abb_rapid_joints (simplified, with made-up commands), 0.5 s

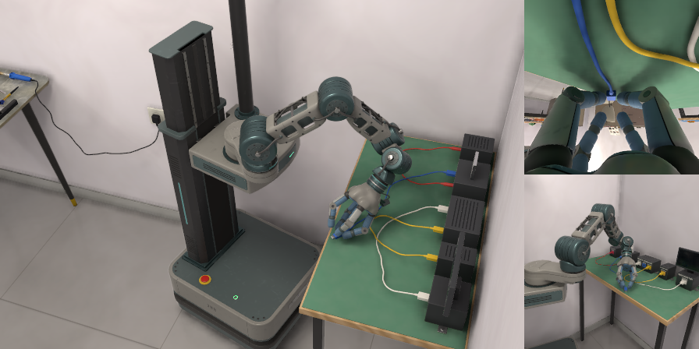R joints 36 -71 50 94 62 66 53, 477 -95 33, -32 -65 -69, 43 -75 51, 33, tips 0 -26 158, 26 0 157, 0 26 157, -26 0 157. Torso joints 520. Camera 1088 -1202 1401, -47 58 -67, 81 59 -6
MoveAbsJ [36.2,-70.9,50.3,93.7,62.3,66.3,53.4], v10, fine, tool0;
g_MoveTo 33.4;
Set_thumb [0.0,-26.2,157.7];
Set_index [25.9,0.0,157.3];
Set_middle [0.0,26.2,157.4];
Set_ring [-26.2,0.0,157.3];
Set_torso [520.3];

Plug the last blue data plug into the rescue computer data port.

MoveAbsJ [36.8,-71.5,50.8,93.5,61.1,66.0,54.5], v10, fine, tool0;
Set_index [25.4,0.0,157.3];
Set_middle [0.0,26.3,157.3];
Set_ring [-26.3,0.0,157.3];
